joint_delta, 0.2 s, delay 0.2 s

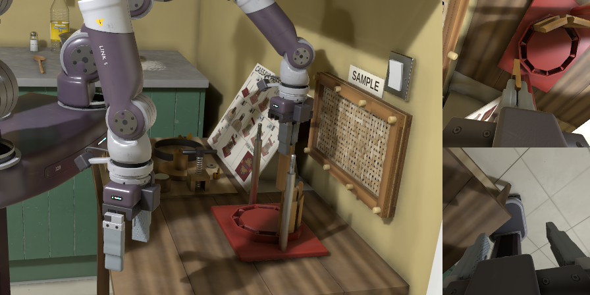R joints -7 3 44 118 0 16 7, 312 -159 142, 0 0 -100, 0 -100 0, 94. L joints 20 34 20 81 -1 45 -59, 485 350 180, -1 1 -100, -63 -77 0, 7. Torso joints 752. Base. Camera 653 -962 624, -23 92 -33, 96 26 7

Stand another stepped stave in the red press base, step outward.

R500499500501502500498500 L422571488436505503385493 B500500500
